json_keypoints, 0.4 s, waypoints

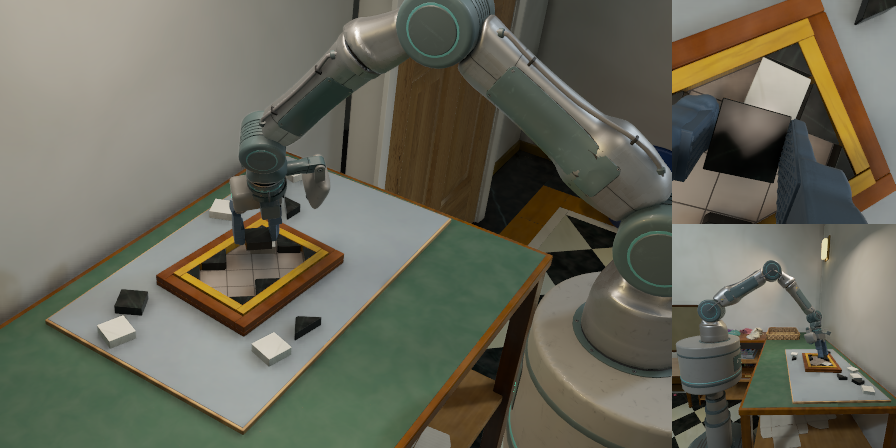R 681 4 82, 17 -31 -93, -70 -71 11, 45. Base. Camera -73 1024 972, 43 -71 -56, -83 -55 6
{"arm": {"points": [661.2, 41.7, 194.5, 703.8, 26.9, 78.6, 658.4, -19.1, 86.0]}, "base": [0.0, 0.0, 0.000]}

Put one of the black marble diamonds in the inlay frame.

{"arm": {"points": [649.5, 39.0, 179.7, 686.9, 18.8, 63.9, 644.2, -18.8, 70.8]}}
